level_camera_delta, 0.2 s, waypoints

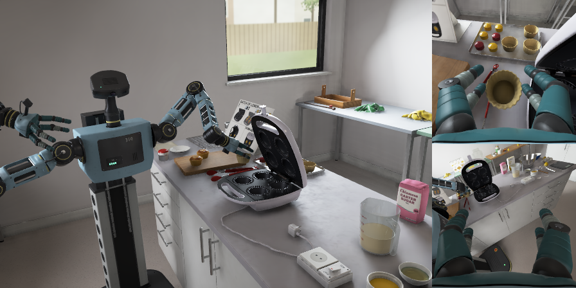R -545 294 1116, 91 41 7, -2 22 -98, 112, tips 19 -66 131, 19 66 131, -19 66 131, -19 -66 131. L 115 557 1613, 68 57 46, 56 0 -83, 65, tips 19 41 131, 19 -41 131, -19 -40 132, -19 40 131. Base. Camera 700, -1 30 95, 100 5 0

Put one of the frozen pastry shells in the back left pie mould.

R500500500500500500500 L496493430500517500500t500500500i500500500m500503500r500498501 B500500500
